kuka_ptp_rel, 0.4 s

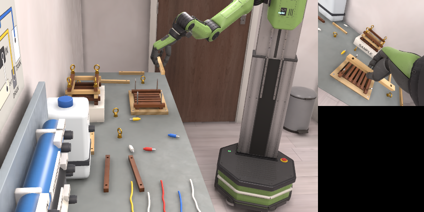R joints 45 37 66 -88 43, 595 -551 205, 0 -2 -100, 43 -90 1, 12, tips 15 34 124, 21 62 127, 3 60 126, -10 40 67. Torso joints 796. Base. Camera 2208 -189 784, -88 -20 -43, -24 97 5

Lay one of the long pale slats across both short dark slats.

PTP_REL {A1 -4.31, A2 -1.83, A3 -5.63, A4 9.67, A5 3.54}
GRIP(0.0)
